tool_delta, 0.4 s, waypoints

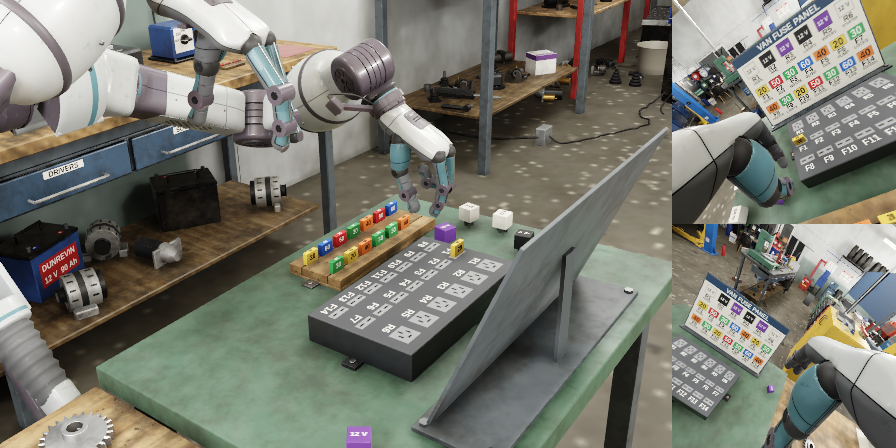R -122 255 851, 0 100 0, 81 0 -59, 119, tips 21 -14 152, 30 130 154, 6 130 155. L 127 517 1190, 4 100 -3, -85 5 52, 7, tips 21 -39 153, 24 -78 154, 9 -54 89. Base. Camera 620, -2 42 91, 100 5 0

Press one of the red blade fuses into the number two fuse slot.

R500501500500500500500 L439611508496499511499t500500500i500500500m500500503 B500500500
